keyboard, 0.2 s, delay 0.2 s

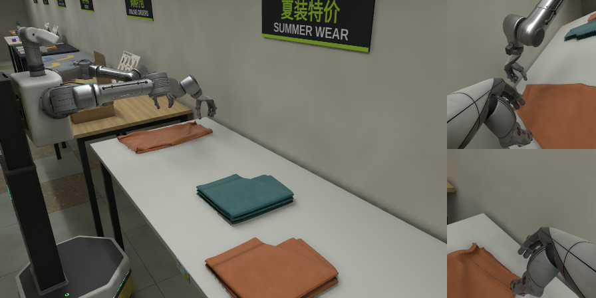R -137 683 2048, -4 100 2, 76 2 65, 53, tips 13 16 134, 24 85 135, 6 86 136, -12 86 132. L -371 634 2099, 11 99 -12, -98 13 13, 53, tips 13 -16 134, 25 -86 135, 7 -85 136, -12 -86 131. Base. Camera 1587, -2 40 92, 100 4 0

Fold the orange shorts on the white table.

R> d3 f4 s2 q2 x1 L> d30 f6 w7 q5 j2
